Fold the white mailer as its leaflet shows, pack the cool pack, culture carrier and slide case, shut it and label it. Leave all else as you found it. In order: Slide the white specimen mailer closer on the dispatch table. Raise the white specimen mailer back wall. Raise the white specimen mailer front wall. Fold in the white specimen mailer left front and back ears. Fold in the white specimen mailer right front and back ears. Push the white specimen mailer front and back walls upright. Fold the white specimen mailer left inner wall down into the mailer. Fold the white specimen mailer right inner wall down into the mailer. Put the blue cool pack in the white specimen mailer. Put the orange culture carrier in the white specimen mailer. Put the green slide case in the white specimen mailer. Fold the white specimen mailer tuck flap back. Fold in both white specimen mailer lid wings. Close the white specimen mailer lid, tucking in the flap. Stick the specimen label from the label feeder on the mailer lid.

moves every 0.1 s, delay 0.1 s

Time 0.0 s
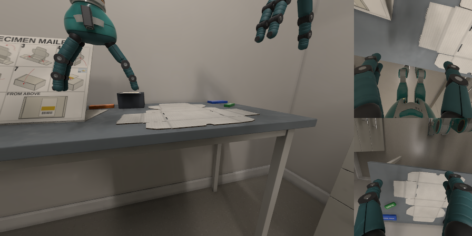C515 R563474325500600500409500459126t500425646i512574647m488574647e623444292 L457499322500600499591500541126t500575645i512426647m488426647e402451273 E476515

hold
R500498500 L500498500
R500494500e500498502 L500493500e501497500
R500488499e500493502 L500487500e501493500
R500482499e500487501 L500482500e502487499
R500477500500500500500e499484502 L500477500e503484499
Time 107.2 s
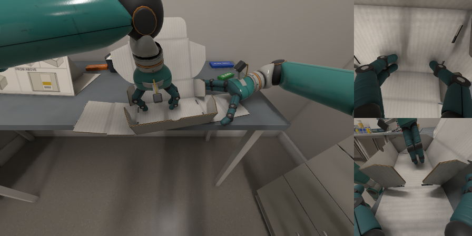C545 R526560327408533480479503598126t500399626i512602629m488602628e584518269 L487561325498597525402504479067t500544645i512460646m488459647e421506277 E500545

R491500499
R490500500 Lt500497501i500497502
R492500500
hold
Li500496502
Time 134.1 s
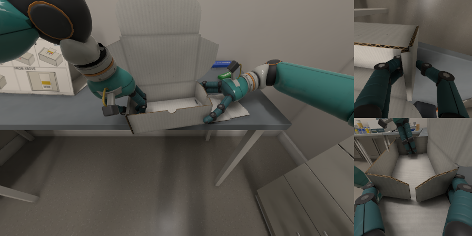C545 R520559325408533480479502598126t500421643i512578644m488578645e583521266 L470559315507595530402513483007t500514645i512489646m488490646e400509263 E500545

Lm500501499
Li500501499m500500499
hold
Lt500497498i500502499m500502499
L501502500499499503500t500494497i500504499m500505499
L501503500498498507500t500491496i500506498m500507498
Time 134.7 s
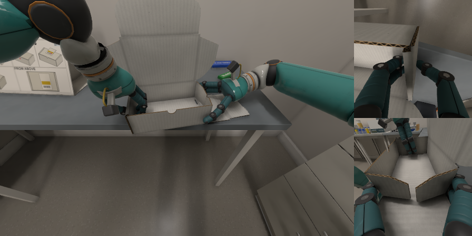C545 R520559325408533480480502598126t500421643i512578644m488578645e583521266 L470559315507595530402513483009t500515645i512489646m488489645e400509263 E500545

L502504500498498508500t500490496i500506498
L502504500498498508500t500489496i500506498m500506498
L501503500499498505500t500488495i500506498m500507497
Li500507498m500508497
L500503500
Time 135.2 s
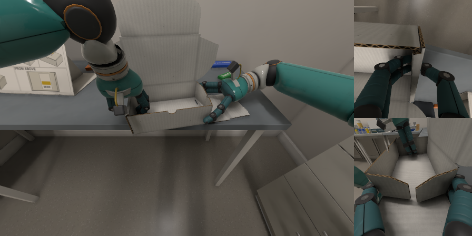C545 R520560325408533480480502598126t500421643i512578644m488578645e583521266 L470559315495596527402501479005t500513644i512491645m488491645e406509268 E500545

Li500506498
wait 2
Rt500501500i500499501 L500503499502501499500t500490496i500503499m500505498
Rt500501500i500500501 L500503498504502498500t500493497i500502499m500503499
Rt500498499i500501499m500502499 L500503498505502497500t500494498i500501500m500502499
R501500500t500497498i500502498m500503498 L501502497505502496500t500495498i500501500
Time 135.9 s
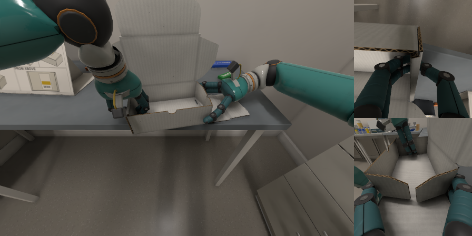C545 R520560325408533480480502598126t500421642i512580644m488578645e583521266 L470559315497595531402503481005t500513644i512491645m488491645e405509267 E500545

R510498501t500495497i500503497m500505497 L501502497505502496500t500496498i500500501m500502499
R519496503500501501500t500493496i500506496m500506496 L500502497505502496500t500497499m500502499
R524496504499502502500t500495497i500504497 L499501498505501497500i500501499
R524497504499501502500t500498499i500502499 L499501498505501497500t500498499
R523496505499500502500 L500501498i500502499
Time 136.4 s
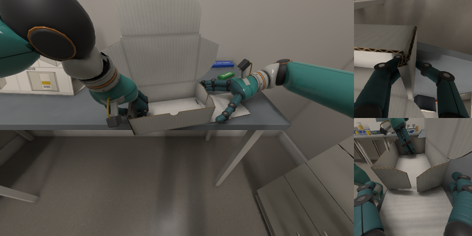C545 R528558326407531481481503598126t500413638i512585640m488584640e586520266 L471559314504591540402511484006t500513644i512489646m488490645e400510262 E500545

R522496505499500502500
R514499503 Lt500499500i500501500m500502499
hold
hold
Lm500502500
hold
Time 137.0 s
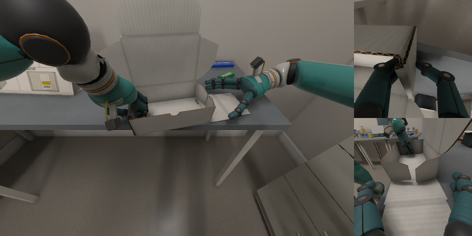C545 R535557328406528481481503598126t500413638i512585640m488585640e588516268 L471559313505591542402513485007t500513644i512489646m488490645e399511261 E500545

R500500500
R500500499
hold
R500501499
hold
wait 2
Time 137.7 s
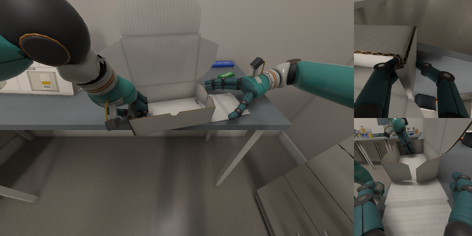C545 R535557327406529481481503598126t500413638i512585640m488585640e588517268 L471559313505591542402513485007t500513644i512489646m488490646e399511261 E500545

R511491488506498500500t500509506i500491505m500492505
R522482476512496499500t500513507i500488507m500488507
R518477477517494498500t500513506i500488506m500488506e532506471
R504473488521493498500t500511503i500489503m500488503e521499483
R495471495523493498500t500506501i500490501m500490501 Lm500502499
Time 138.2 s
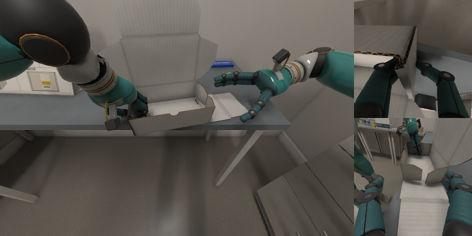C545 R541549320408535481474484595126t500426645i512574646m488574646e598520258 L471559313505591542402512485007t500513644i512489646m488490646e399511261 E500545

R494472497523492498500t500503500i500488500m500488500 Lt500499500
R494472497524492498500t500503500i500489500m500488500
R492473497524492498500t500508500i500489500m500489500
R484480498523493498500t500510500i500489500m500488500
R476489501523493498500t500509500i500489500m500488500 Lt500498500
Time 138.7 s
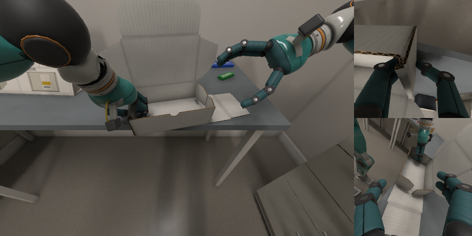C545 R537534318412546486460446574103t500436646i512556647m488556647e604519255 L471560313505591542402513485007t500514644i512489646m488490646e399511261 E500545

R472494502524492498500t500508500i500489500m500488500
R471494502524493498500t500508500i500489500m500488500 Lm500503499
R471494501524493498500t500509499i500489500m500488500 Lt500497499i500502500
R471495501523493497500t500509499i500488500m500488500 Lm500504499
R468498502522493497500t500510500i500488500m500488500
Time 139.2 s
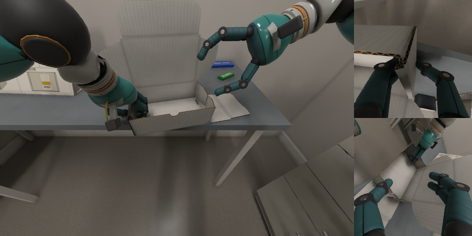C545 R522531320416554497449422537073t500449646i512540647m488538647e600521256 L471560313505591542402513485007t500513645i512489647m488490646e399511261 E500545

R464502502521494498500t500510500i500489500m500495500
R459506502519494499500t500510500i500494500m500495500
R456509502517495499500t500511500i500496500m500496500
R454511502517495498500t500512500
R455511502516495498500t500502499i500496499m500497499
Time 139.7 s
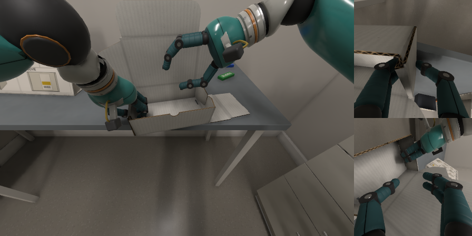C545 R500534321418556507443418500047t500464646i512528647m488528647e590524259 L471560313505591542402513485006t500513645i512489647m488490646e399511261 E500545

R470507501511497499500t500510497i500490497m500490497
Rt500502500i500499500m500499500
R500501500t500510499i500495499m500494499
Rt500500501i500505501m500505501
R495505501t500500501m500504501
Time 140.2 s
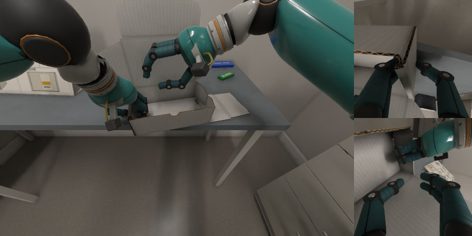C545 R490536321418556512442419487031t500474644i512522646m488522646e583525260 L471560313505591542402513485006t500513645i512489647m488490646e399511261 E500545

R488511502
R484513503
R483513503
R484513504
R484514503
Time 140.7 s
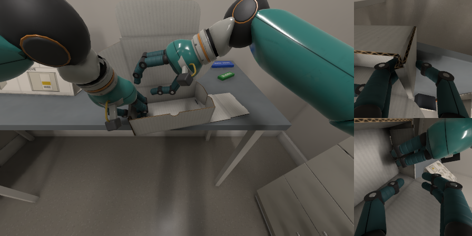C545 R483542322418556512443419487037t500473645i512526646m488526647e578526261 L471560313505591542402513485006t500513645i512489647m488490646e399511261 E500545

R485515501
R486514499
R492510499
R497504499
hold
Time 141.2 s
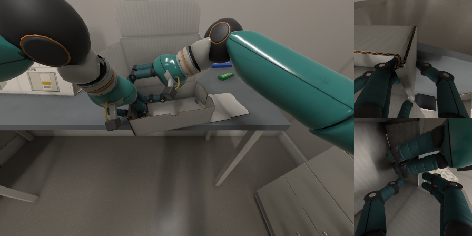C545 R476549323418556512443419487037t500473646i512526646m488526647e572528261 L471560313505591542402513485006t500513645i512489647m488490646e399511261 E500545

hold
hold
R501504500
R501508501
R502511501
R501510500
